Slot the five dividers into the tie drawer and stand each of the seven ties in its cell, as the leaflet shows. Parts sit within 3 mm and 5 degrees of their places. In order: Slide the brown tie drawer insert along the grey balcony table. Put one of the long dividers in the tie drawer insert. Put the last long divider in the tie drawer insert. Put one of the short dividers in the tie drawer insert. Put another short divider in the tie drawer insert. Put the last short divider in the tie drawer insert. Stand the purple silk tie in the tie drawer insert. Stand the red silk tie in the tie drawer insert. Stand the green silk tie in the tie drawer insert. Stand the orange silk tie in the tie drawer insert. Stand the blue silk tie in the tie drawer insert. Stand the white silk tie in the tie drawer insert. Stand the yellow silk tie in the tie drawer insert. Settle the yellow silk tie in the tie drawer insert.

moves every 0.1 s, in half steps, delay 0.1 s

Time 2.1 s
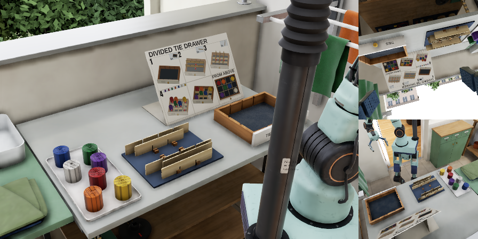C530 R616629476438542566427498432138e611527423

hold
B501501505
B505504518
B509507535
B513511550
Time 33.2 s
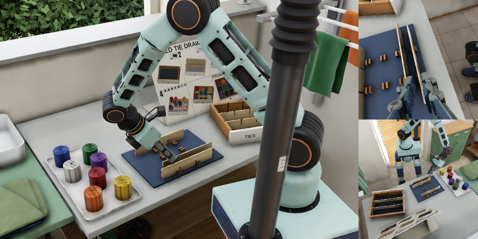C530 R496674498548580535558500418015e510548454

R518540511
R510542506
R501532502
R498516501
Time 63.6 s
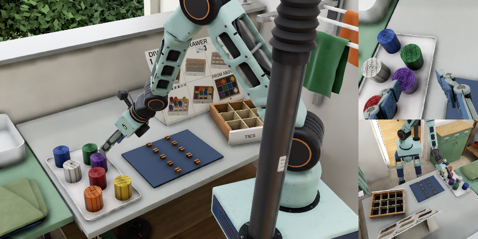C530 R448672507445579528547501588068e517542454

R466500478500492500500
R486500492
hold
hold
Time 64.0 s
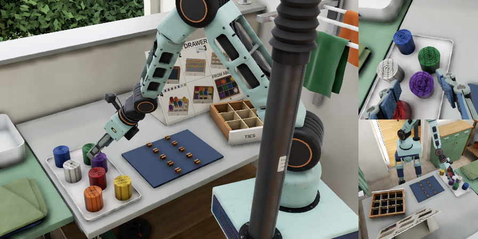C530 R441672503444579526543500590068e515543453

hold
R494516506
R487532510498500501500
R489538509
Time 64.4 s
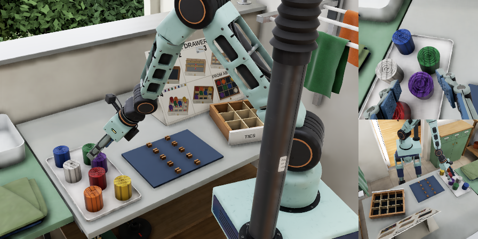C530 R441674504444578526543501590068e514544453

R497532502
R499518498
R500506500
hold
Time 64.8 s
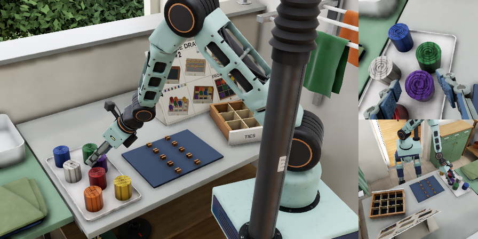C530 R439680505443578525543502590068e509549455

hold
R500500500500500500476
hold
hold
hold
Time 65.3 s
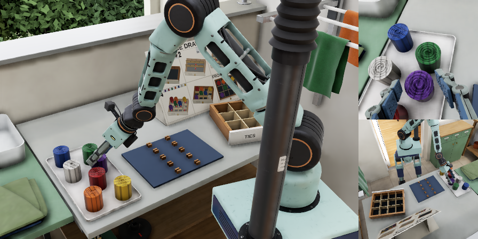C530 R440680505443578525543502590060e509549455

hold
hold
R500496500
R500472500e518482492
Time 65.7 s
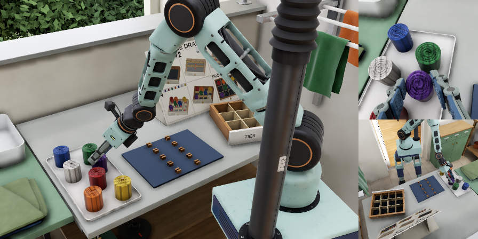C530 R440679505443578525543502590047e509549455

R500442500500500500496e541462495
R504422500
R513420506
R539438519500504500500
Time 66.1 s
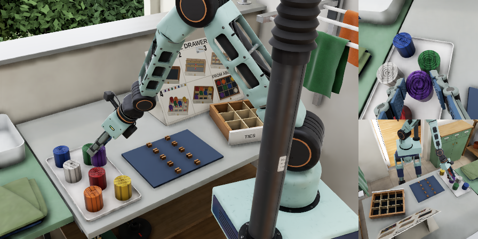C530 R440669505443578526543501590046e517542454

R568460535500510500500
R586482541498510501500
R595494545500512500500
R595502545500512500500
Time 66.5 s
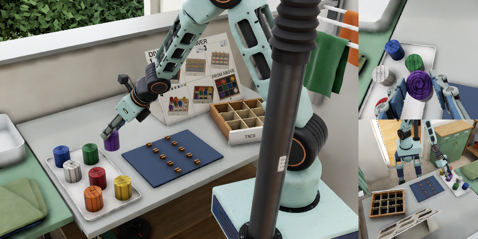C530 R453659511445578529548501588045e532534457

R594502543500512500500
R599500547500512500500e534490506
R598500545499510498500e532492507
R598500545499512498500e534494511
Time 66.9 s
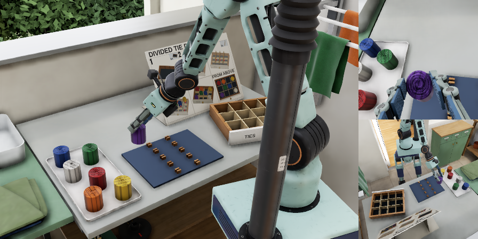C530 R474659521447578534555502583045e539532458

R595502545500512500500
R595502545502512499500
R596500546501512497500
R595500545499512498500
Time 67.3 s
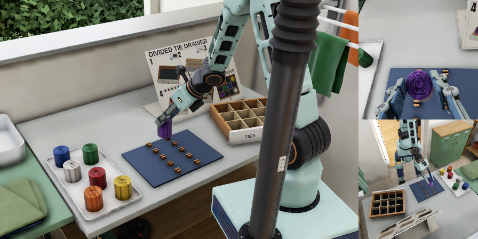C530 R495659531450578538562501578045e546531461

R598500545500512500500
R597500544500512500500
R598500545500512500500
R599500547499512498500
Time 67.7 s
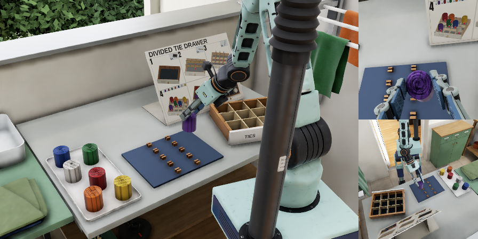C530 R515659540454578542569502573045e553531464

R597500544501512497500e515508522
R597500544502514499500e513510523
R595498545502514499500e518512527
R595498545499512498500e520512527
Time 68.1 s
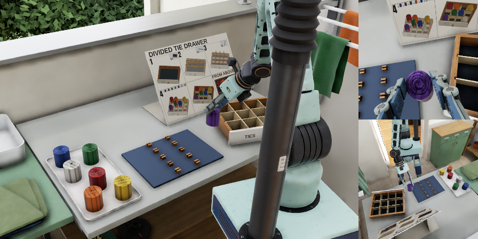C530 R536659550458578546575502566045e557532470

R591502542500512500500e518516531
R572514533502510499500
R547524521502506499500
R525518511
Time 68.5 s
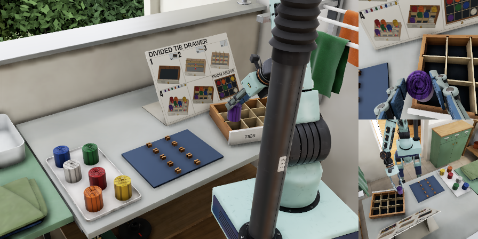C530 R555660559462578549580502560045e561536477

hold
hold
hold
hold
